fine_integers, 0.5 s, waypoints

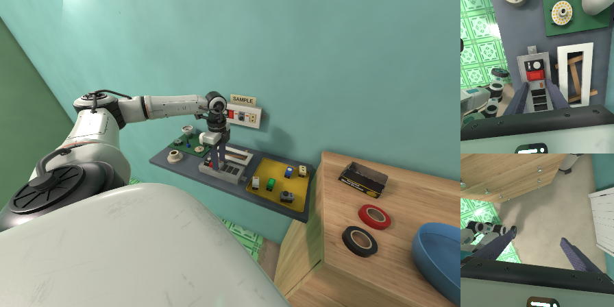R 307 -523 1064, 0 0 -100, 0 -100 0, 128. L 378 492 908, 0 0 -100, 88 47 0, 49. Base. Head 53 38. Camera 122 69 1342, 47 63 -62, 80 -60 0
30729,-52298,106391,-31415,-2,-1,12800,37800,49156,90761,-16153,-26941,-73,4921,0,0,0,9287,6624

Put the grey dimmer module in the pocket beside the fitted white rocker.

30728,-52300,106381,-31416,-1,-1,12800,38169,48022,93585,-16846,-26506,-69,4921,-8,0,1,9271,6626
